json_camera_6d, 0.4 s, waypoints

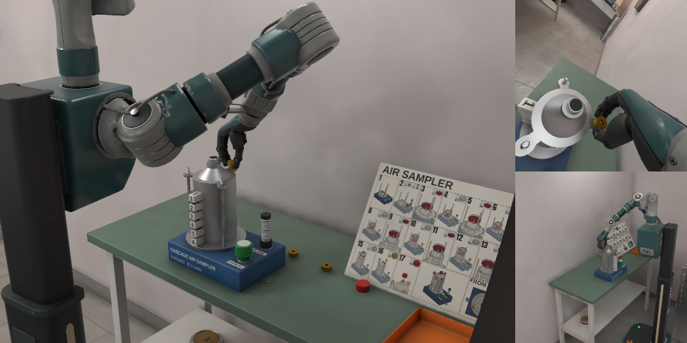R -68 -24 1534, 0 94 35, -64 -26 73, 19, tips 13 30 124, 24 62 125, 6 67 125, -10 43 56, -22 42 51. Base. Camera 772, -1 -94 -35
{"arm": {"position": [-0.068, -0.024, 1.534], "rotation": [-0.772, 0.223, -0.595, -0.636, -0.264, 0.725], "gripper": 0.019, "thumb": [0.013, 0.030, 0.124], "index": [0.024, 0.062, 0.125], "middle": [0.006, 0.067, 0.125], "ring": [-0.010, 0.043, 0.056], "little": [-0.022, 0.042, 0.051]}, "base": [0.000, 0.000, 0.000]}

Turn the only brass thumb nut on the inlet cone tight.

{"arm": {"position": [-0.068, -0.026, 1.536], "rotation": [-0.795, 0.219, -0.566, -0.607, -0.278, 0.745], "gripper": 0.024, "thumb": [0.014, 0.027, 0.124], "index": [0.024, 0.066, 0.125], "middle": [0.006, 0.069, 0.125], "ring": [-0.010, 0.043, 0.056], "little": [-0.021, 0.041, 0.051]}, "base": [0.000, 0.000, 0.000]}
